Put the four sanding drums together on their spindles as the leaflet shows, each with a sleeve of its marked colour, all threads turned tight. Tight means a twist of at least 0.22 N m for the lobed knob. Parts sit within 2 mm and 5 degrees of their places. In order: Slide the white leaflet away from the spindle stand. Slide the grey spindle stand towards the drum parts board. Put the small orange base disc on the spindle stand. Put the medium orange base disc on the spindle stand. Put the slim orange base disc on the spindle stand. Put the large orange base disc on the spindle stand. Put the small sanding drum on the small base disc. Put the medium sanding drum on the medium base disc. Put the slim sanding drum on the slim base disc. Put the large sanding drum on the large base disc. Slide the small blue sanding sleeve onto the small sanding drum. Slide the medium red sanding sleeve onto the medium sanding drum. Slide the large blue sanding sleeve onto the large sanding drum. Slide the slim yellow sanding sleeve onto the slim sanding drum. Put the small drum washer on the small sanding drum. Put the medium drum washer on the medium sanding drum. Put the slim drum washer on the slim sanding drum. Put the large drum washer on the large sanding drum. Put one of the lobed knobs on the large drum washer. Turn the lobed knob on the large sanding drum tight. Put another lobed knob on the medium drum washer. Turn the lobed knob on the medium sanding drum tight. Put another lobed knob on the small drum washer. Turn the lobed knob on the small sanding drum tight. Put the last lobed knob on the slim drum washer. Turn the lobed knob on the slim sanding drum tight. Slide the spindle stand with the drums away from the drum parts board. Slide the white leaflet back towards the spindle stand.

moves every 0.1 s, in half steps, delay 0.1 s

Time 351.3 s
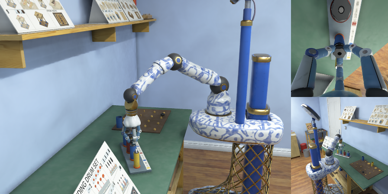C516 R482664600502600501594499467024t500481646i517509646m483511646e540566645

R500498500500618500500t500516492i479489488m519487488
R500498500500618500500t500515493i479490489m518487489
R500498500500618500500
R500498500500618500500i480490489
R500498500500618500500m518488490
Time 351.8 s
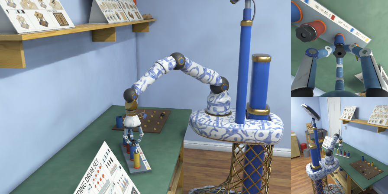C516 R482664600502600500515500401023t500481646i517509646m483510646e543565639

R500498500500618500500t500514493i480491489m517488490
R500498500500618500500
R500498500500618500500
R500498502500618500500
R500498502502618500500e519504467
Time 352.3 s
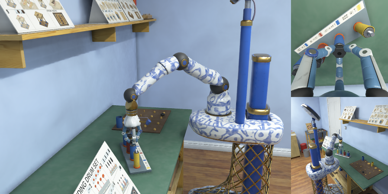C516 R482664600501600500419501441023t500480646i517509646m483510646e546564633

R500498502502618500500
R500498502500618500500
R500498502500618502500
R500498502500616502500
R500498502500618500500
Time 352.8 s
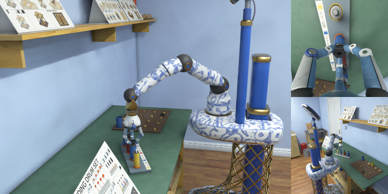C516 R482664600501600500406501535023t500480646i517509646m483510646e550565625

R500498502500618500500
R500498502500618500500
R502498501500618500500
R502498501500614500500
R502498500502594500500
